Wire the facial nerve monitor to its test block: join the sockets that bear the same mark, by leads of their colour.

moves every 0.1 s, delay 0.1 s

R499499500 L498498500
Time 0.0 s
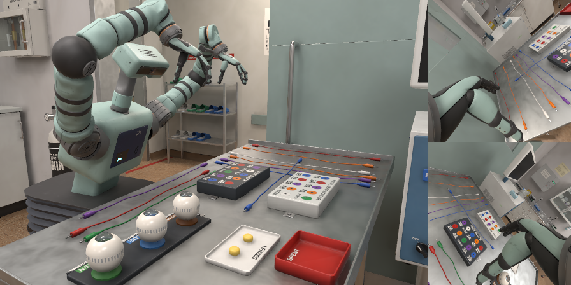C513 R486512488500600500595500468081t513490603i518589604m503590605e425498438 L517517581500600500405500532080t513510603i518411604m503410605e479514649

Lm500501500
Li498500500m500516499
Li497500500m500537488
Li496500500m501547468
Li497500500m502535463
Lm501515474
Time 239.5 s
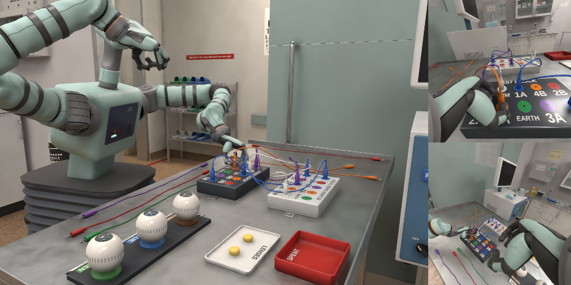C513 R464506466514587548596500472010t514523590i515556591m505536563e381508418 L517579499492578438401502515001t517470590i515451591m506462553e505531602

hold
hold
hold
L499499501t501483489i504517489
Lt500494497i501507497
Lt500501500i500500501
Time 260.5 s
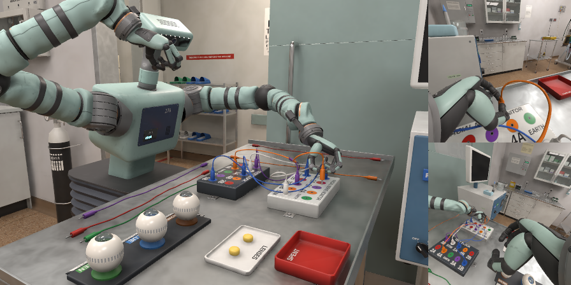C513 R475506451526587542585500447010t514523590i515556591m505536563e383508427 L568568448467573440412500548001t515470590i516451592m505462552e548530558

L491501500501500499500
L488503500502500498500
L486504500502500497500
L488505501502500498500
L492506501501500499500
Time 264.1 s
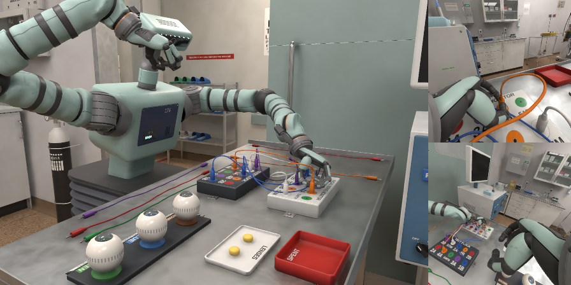C513 R475506451526587542585500447010t514523590i515556591m505536563e383508426 L562577447470576443413502548001t516470590i515450591m505462554e547534557

L500497503t498506501i499495501m500500506e500495500
L501491506t498506501i499494501m500501505
L502483509i500497500
L503477512t500502500i500498500m500500502
L505470513
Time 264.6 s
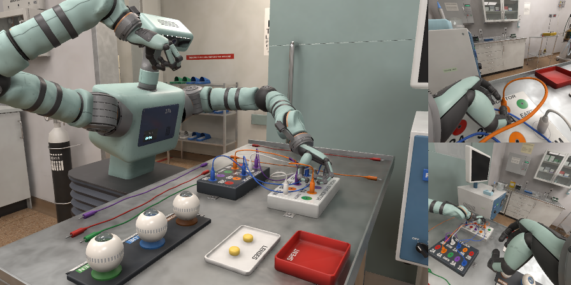C513 R475506451526587542585500447010t514523590i515556591m505536563e383508426 L563573449470576443412502548009t514476590i515445591m505464562e548529560

L505466513
L504467510
L503472508
L502478506
L500485505
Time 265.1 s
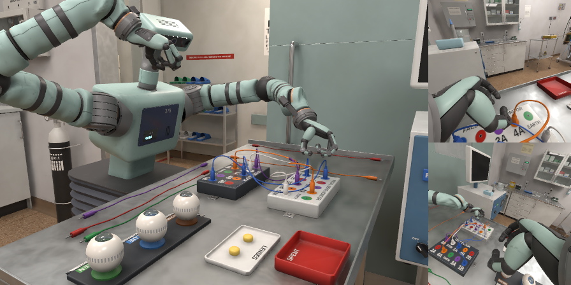C513 R475506451526587542585500447010t514523590i515556591m505536563e383508427 L565557454470576443412502548010t515477590i515444592m505463562e549521565

L500491503
hold
hold
hold
hold
B500501499
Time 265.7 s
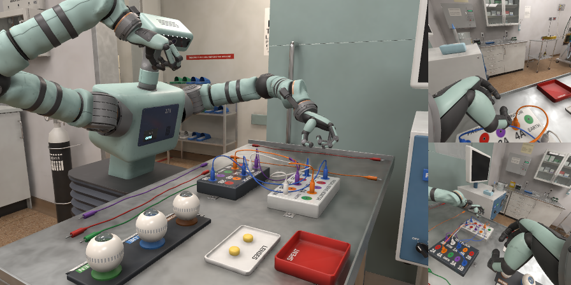C513 R475506451526587542585500447010t514523590i515556591m505536563e383508427 L566554454470576443413502548010t515477590i515444592m505463562e549520565

B499507490
B498518473
B498529456
B497537445
B497539442
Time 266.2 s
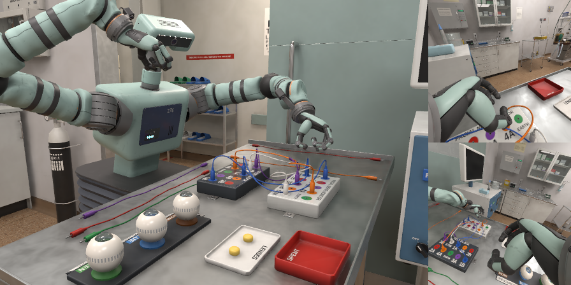C513 R467506458532587538577500436010t514523590i515556591m505536563e374508443 L557554448462576448420502560010t515477590i515444592m505463562e555520561

B497536446
B498528456
B498517473
hold
hold
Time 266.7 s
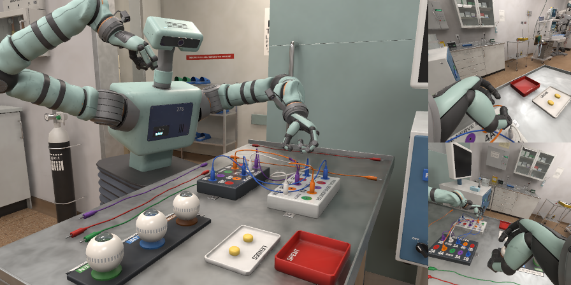C513 R461506463536587534569500428010t514523590i515556591m505536563e365508462 L549554443456576452428502569010t515477590i515444592m505463562e561520554

hold
hold
hold
hold
hold
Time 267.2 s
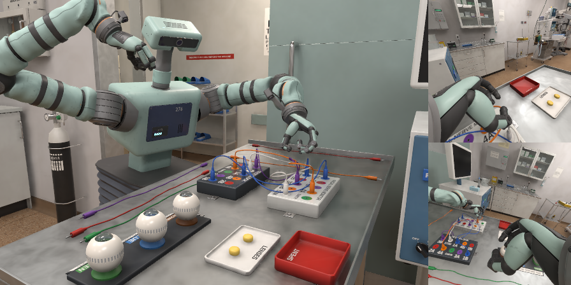C513 R461506463536587534569500428010t514523590i515556591m505536563e365508462 L549554443457576452427502569010t515477590i515444592m505463562e561520554

hold
L503499504502502498500
L508499508504505496500
L514498511505508494500
L517498513506510493500
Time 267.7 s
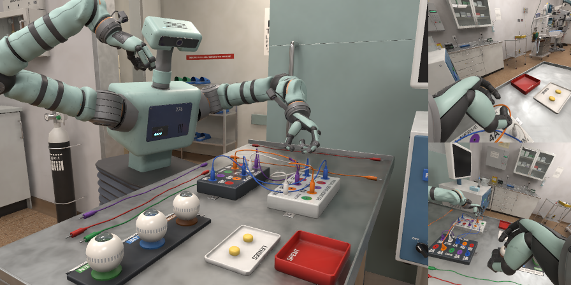C513 R461506462536587534569500428010t514523590i515556591m505536563e365508462 L554554446458582461434502575010t515477590i515444592m505463562e562520556

L519499515508512491500
L520499517508513490500
L521499518507513489500
L521499518507513489500
L521499518507513489500
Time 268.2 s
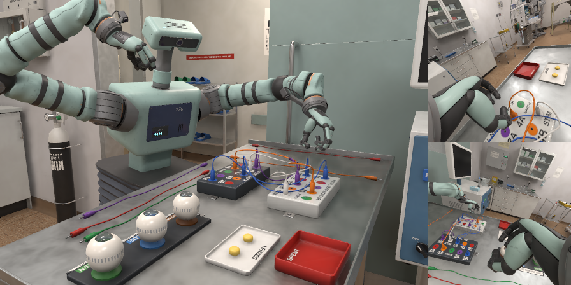C513 R461506462536587534569500428010t514523590i515556591m505536563e365508462 L564555454467593481453502588010t515477590i515444592m505463562e563522558

L522499518506513488500
L523499519505513488500
L523499520505512488500
L523499520504512487500
L523499520503513487500
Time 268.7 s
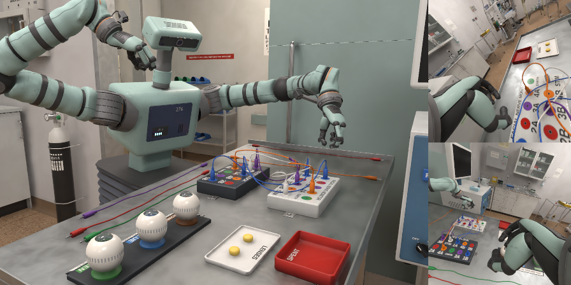C513 R461506462536587534569500428010t514523590i515556591m505536563e365508462 L578556465487599496476501597010t515477590i515444592m505463562e565523561

L523498521503513487500e504500508
L523499521502513487500e504500510
L524499521501513487500
L524499522501513487500
L524501523500513487500
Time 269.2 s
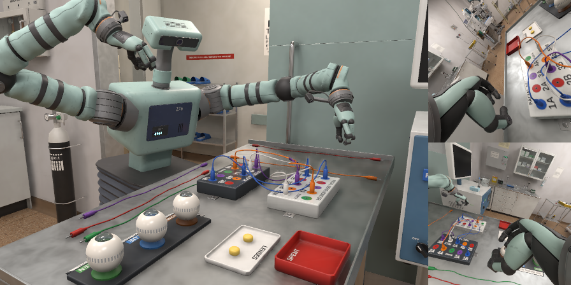C513 R461506462536587534569500428010t514523590i515556591m505536563e365508462 L592556476511599499501501600010t515477590i515444592m505463562e568523569

L525502522499512487500
L525504522499512487500
L525507523499513486500
L524510523498513487500
L524514522497513487500
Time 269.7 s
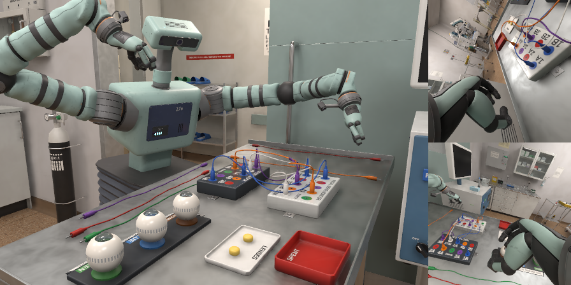C513 R461506462536587534569500428010t514523590i515556591m505536563e365508462 L608560488536592489528500596010t515477590i515444592m505463562e572529580

L524520522496513487500
L523525522495513488500e504519519
L520527519496511490500
L516526515497508492500
L510520510497506494500
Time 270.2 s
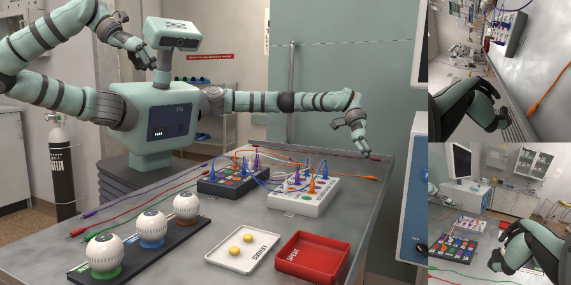C513 R461506463536587534569500428010t514523590i515556591m505536563e365508462 L619573497549584475546500589010t515477590i515444592m505463562e574539590

L505515506498504497500
L502507503
L500501502500500499500
hold
hold
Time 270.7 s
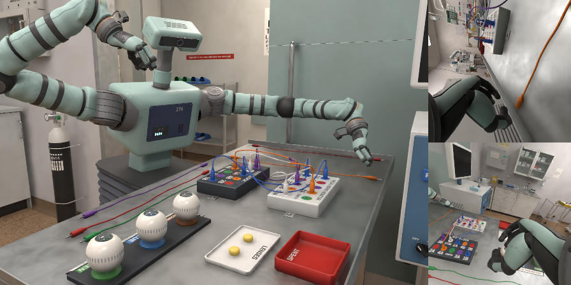C513 R461506462536587534569500428010t514523590i515556591m505536563e365508462 L621578498551581472549500587010t515477590i515444592m505463562e574542592

hold
L499498500
L499500500499500499500
L499503501498501496500
L500507501496502493500
L501512500494503491500
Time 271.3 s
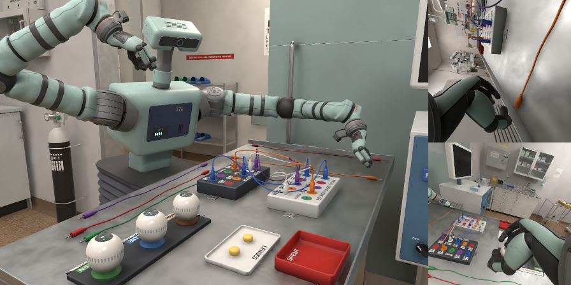C513 R461506462536587534569500428010t514523590i515556591m505536563e365508462 L621580498555578468550500586010t515477590i515444592m505463562e573544593

L501516500494503491500
L500517500495502492500
L500515500496501494500
L500510501498501497500
L499505501
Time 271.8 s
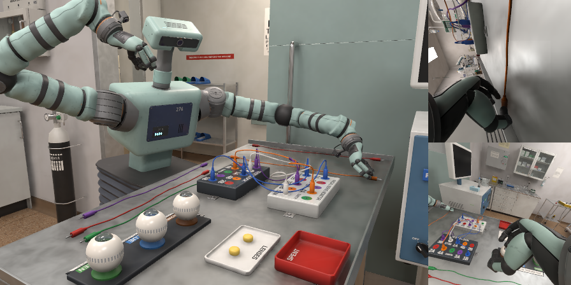C513 R461506462536587534569500428010t514523590i515556591m505536563e365508462 L623588497562567460554500584010t515477590i515444592m505463562e572552596

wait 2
L499499501
Lt500497499i500503499m500500499
Lt501493498i501507497m500500497
Lt501488496i502511495
Li502509496m500500497
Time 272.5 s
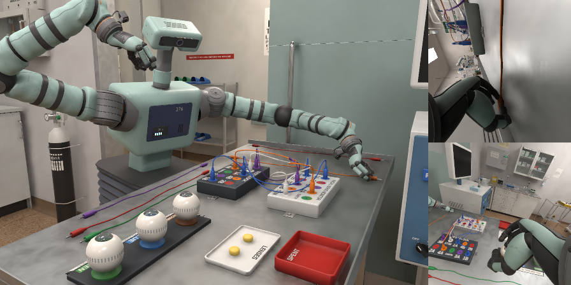C513 R461506462536587534569500428010t514523590i515556591m505536563e365508462 L622589498562568460554500584004t515473589i515449590m505463560e572552596

Li501505498m500500497
Lt501495498i501505499
Lt501494498i501506498m500500497
Lt501493497i501508497
L499498500t501492496i501509496m500500498
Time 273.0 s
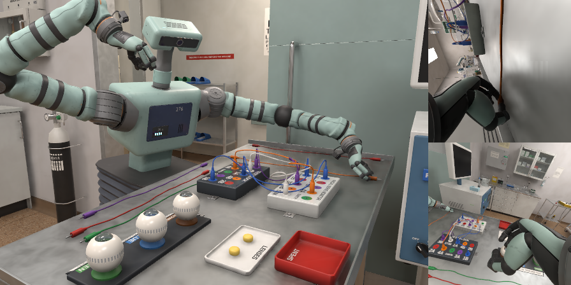C513 R461506463536587534569500428010t514523590i515556591m505536563e365508462 L622589498562568460554500584001t515470589i516450590m505463556e572552596

L499491500501498502500t501491496m500500498
L497481499503496505500t501490495i501510495
L491473498504494507500m500499498
L486469497505492510500t501489494i502511494
L481468495506491512500t502488494i503512494
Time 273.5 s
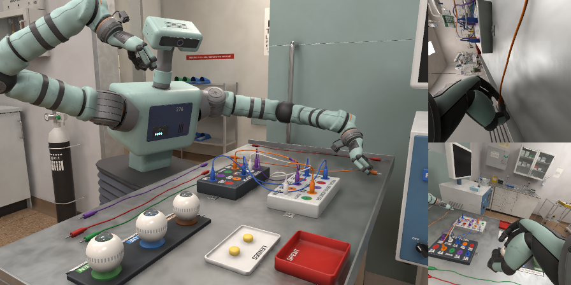C513 R461506463536587534569500428010t514523590i515556591m505536563e365508462 L619579497558576470546500589001t515470590i515450591m505462553e573544595

L477469493506490513500t502486492i503513492e501473488
L475471492506490514500t502484491i503515491e500474486
L472473492505490514500t503483489i504516489
L470474491504490514500t503482489
L470475491504490514500i504517489
